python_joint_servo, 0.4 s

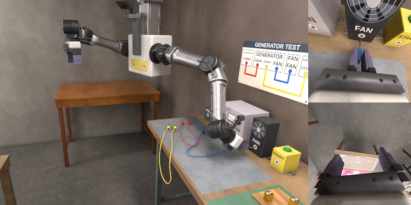R joints 105 -3 -89 61 -77 97 -115, 564 94 379, 0 0 -100, 0 100 0, 94. L joints 42 90 -100 62 77 -79 -38, 72 837 51, -77 29 -57, 35 94 0, 13. Torso joints 369. Base. Camera 922 1263 527, -58 -75 -31, -79 61 2
right.servo_j([1.830, -0.049, -1.551, 1.066, -1.346, 1.701, -2.010])
right.gripper.move(0.094)
left.servo_j([0.740, 1.570, -1.741, 1.089, 1.341, -1.379, -0.662])
left.gripper.move(0.013)
torso.move(0.369)
base.move(0.000, 0.000, 0.000)

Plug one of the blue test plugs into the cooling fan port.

left.servo_j([0.732, 1.568, -1.747, 1.073, 1.350, -1.363, -0.674])
left.gripper.move(0.000)
